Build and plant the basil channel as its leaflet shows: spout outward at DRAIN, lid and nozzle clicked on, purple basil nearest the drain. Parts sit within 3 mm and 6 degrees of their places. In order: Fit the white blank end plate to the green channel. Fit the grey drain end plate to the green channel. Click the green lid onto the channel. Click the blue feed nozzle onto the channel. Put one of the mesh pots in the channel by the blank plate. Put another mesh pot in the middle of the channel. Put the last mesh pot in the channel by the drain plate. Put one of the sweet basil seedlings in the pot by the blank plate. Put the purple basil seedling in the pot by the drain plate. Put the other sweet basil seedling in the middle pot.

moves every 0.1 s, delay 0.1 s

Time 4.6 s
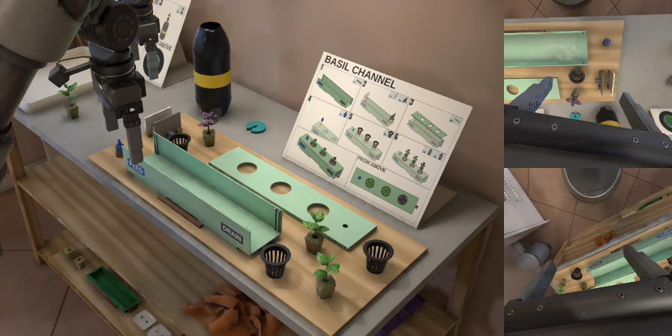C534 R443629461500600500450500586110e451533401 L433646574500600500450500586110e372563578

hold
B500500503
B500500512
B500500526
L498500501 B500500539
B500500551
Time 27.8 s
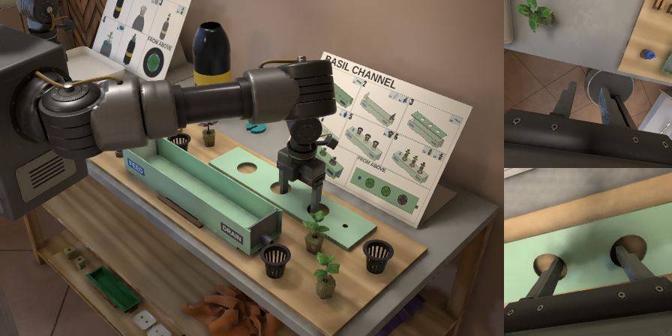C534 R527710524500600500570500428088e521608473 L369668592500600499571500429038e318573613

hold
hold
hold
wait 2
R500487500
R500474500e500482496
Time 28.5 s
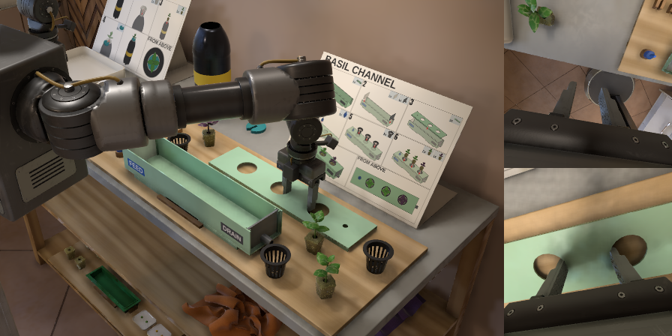C534 R527710524500600500570500428067e521608473 L369668592500600499571500429038e318573613

R498457501500498500500e500473492
R495448500500494501500e499469490
R488446502500485501500e497467493
R481453502500475500500e496469495
R475469503500468500500e496478499
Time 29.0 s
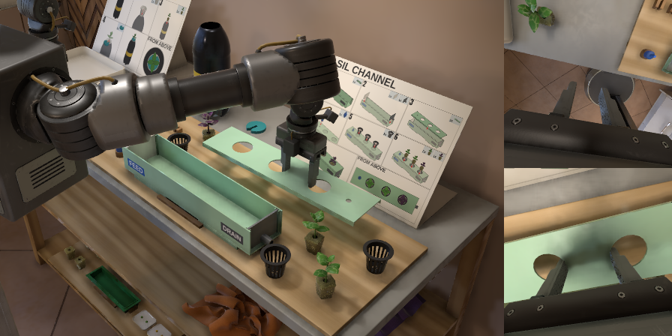C534 R525691525500600500576500435067e521596469 L369668592500600499571500429038e318573613

R472483504500464500500e496485503
R472494504500464501500e496491508
R472498504500464501500
R472499503500464501500
R472499503500464500500
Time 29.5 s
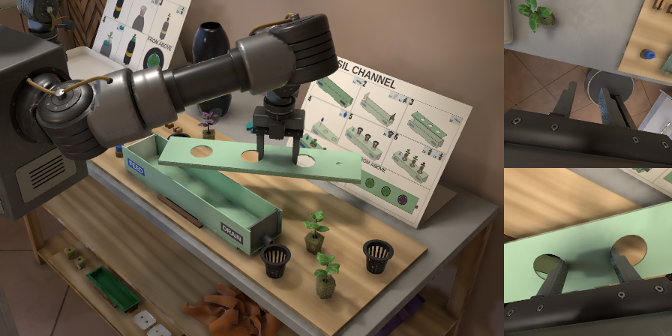C534 R512682526500600500599500489067e519588471 L369668592500600499571500429038e318573613

R472498503500464500500
R471498503500464501500
R472498503500464501500e495493512
R472499503500464501500e494491513
R472499503500464501500
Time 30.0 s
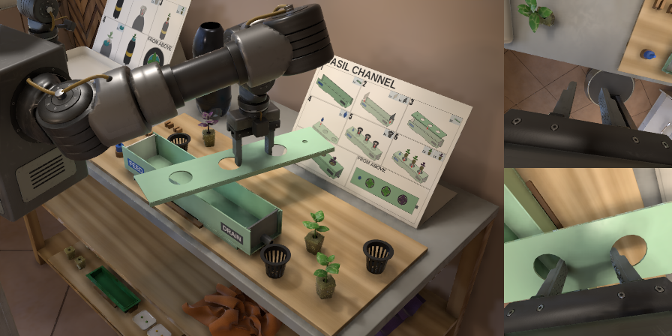C534 R498682528500600500586500551067e517586476 L369668592500600499571500429038e318573613

R472499503500464501500
R472498504500464500500
R472498503500465500500
R472498503500465501500
R472499503499464501500
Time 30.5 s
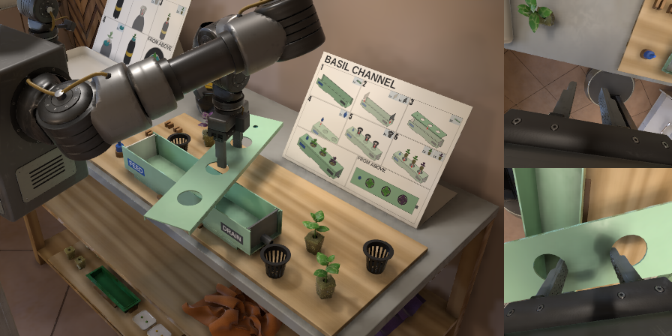C534 R484682529500600500539500592067e513583484 L369668592500600499571500429038e318573613

R472499503499464500500e489494521
R473498503500465500500e488492520
R472498503500465501500e487493520
R472498503500464501500
R473499503500465500500
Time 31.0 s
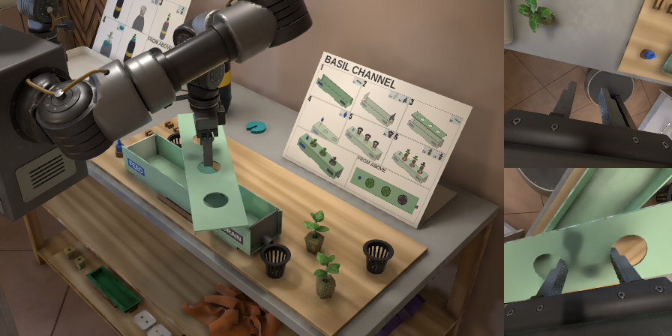C534 R470681531500600500477500597067e508581494 L369668592500600499571500429038e318573613

R475499503500467500500
R480499502500474500500
R485499502500481500500
R492499500500490500500
hold
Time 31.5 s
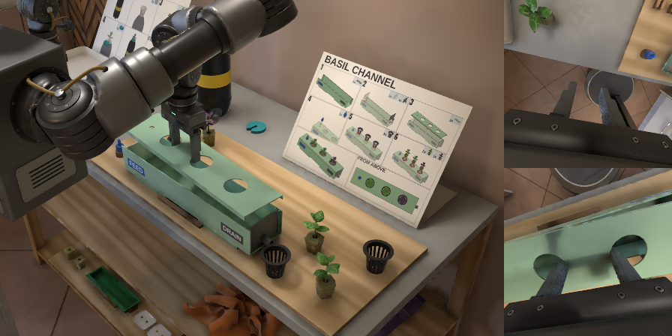C534 R459681532500600500432500573067e503580502 L369669592500600499571500429038e318573613

hold
hold
hold
R500507500500500499500
R501514500
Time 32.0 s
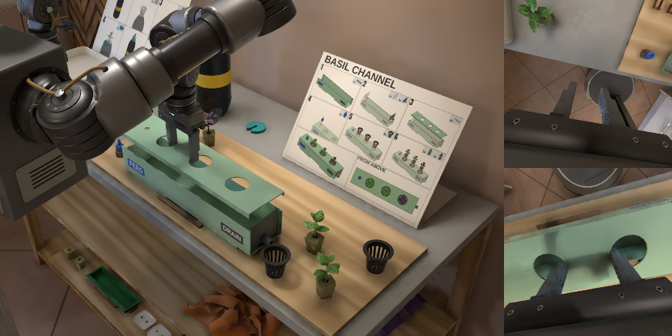C534 R459681532499600500430500571067e502580503 L369668592500600499571500429038e318573613

R501520500
R501520501
R500517500e499511507
R500513500
R500509499500500499500
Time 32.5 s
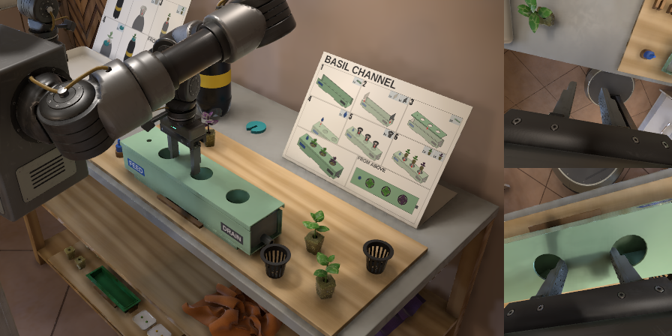C534 R459690532500600500430500571067e503587506 L369668592500600499571500429038e318573613

R500509499
R500508500
R500507500
R501510500
R501512500
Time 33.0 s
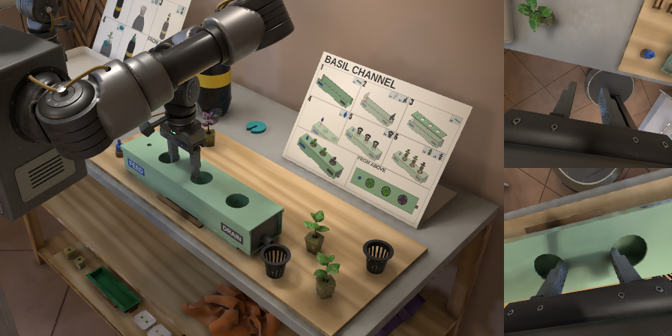C534 R459693532501600500430500571067e502589507 L369668592500600500571500429038e318573613

R501512500
hold
R501507499
R501503499
R501502499
hold
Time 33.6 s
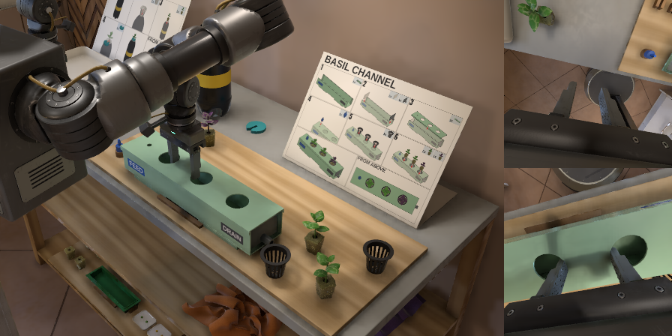C534 R459693532501600500430500571067e503590507 L369669592500600499571500429038e318573613

hold
R500499500
hold
hold
hold
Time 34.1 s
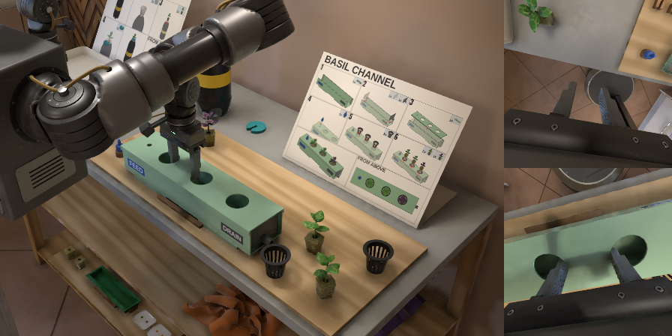C534 R459693532500600500430500571067e502590507 L369668592500600499571500429038e318573613

hold
hold
hold
hold
R500500500500500500515
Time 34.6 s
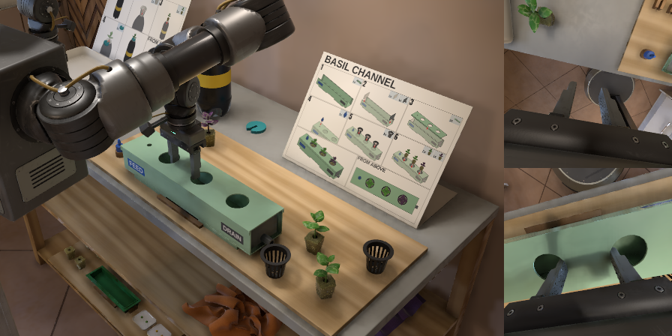C534 R459693532500600500430500571067e503590507 L369668592500600499571500429038e318573613

hold
hold
hold
hold
hold
R500497500 L502501499
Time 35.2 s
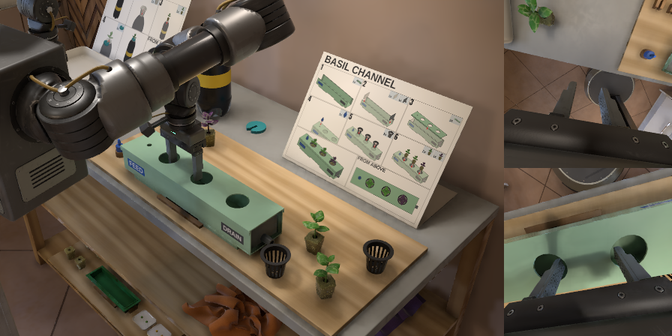C534 R459693532500600500430500571082e503590507 L369668592500600499571500429038e318573613

R500487499 L512505495
R502475498500501500500 L524511490
R509462493500504500500 L538517484
R517457486500508500500 L547521481
R528463476500514500500 L551523479e564514493
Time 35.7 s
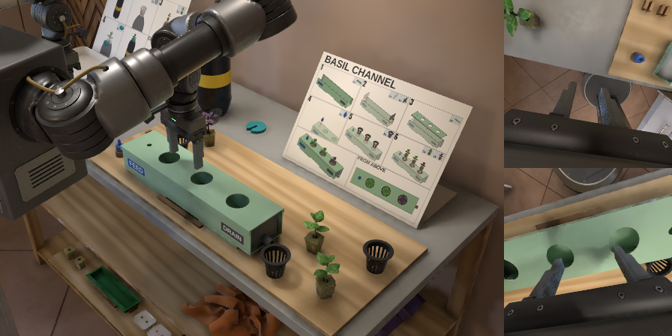C534 R462680530501600500433500575082e504579499 L382675587500600499571500429038e336576614

R537475468499518500500e520481445 L552523478
R541484464499521501500 L551523479
R542488464500521500500 L549522480
R541490465500521500500 L539518485
R537491468499519500500 L527512489
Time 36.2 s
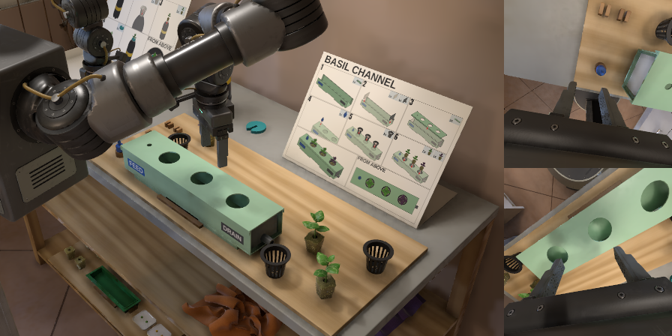C534 R482670513500600500462500593082e515575469 L407686577499600499571500429038e364585608

R529492474499515500500e507502456 L513506495
R520494481499511499500e503499470
R510496491
hold
R501500501500500500500
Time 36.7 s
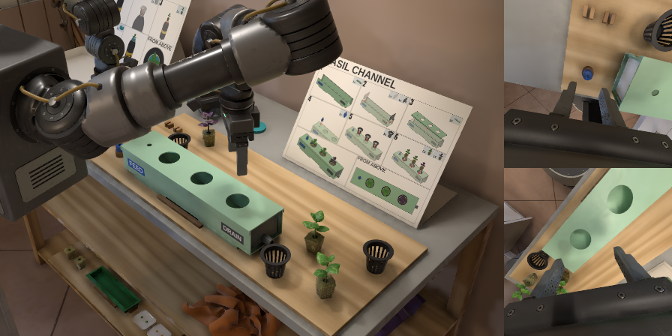C534 R491668505500600499478501597082e517576456 L410687576500600499571500429038e367587606

hold
hold
R499500499 L500505499
L499513500
L499524500
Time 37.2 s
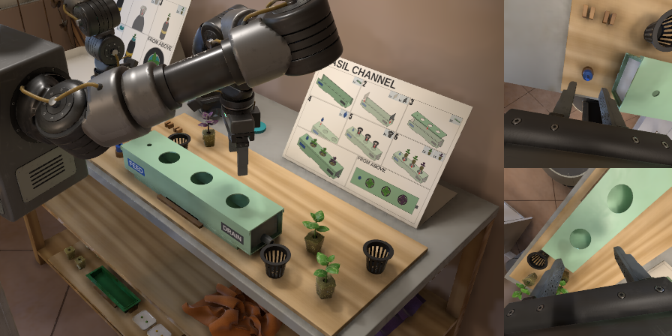C534 R491668505500600500478500598082e517576455 L410689576500600499571500429038e367587607

L500531500
L500533499e509522499
L500529499e509520498
L500522500501500500500e505517500
L500516500e504514500
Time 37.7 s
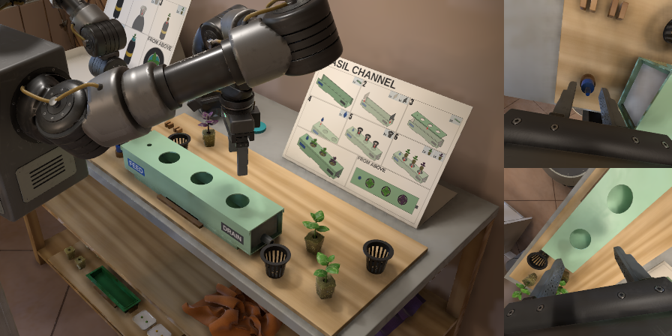C534 R491668505500600500478500598082e517576455 L410703575499600499571500429038e371597607

L499511500
L500504500
hold
L500499500500500500471
hold
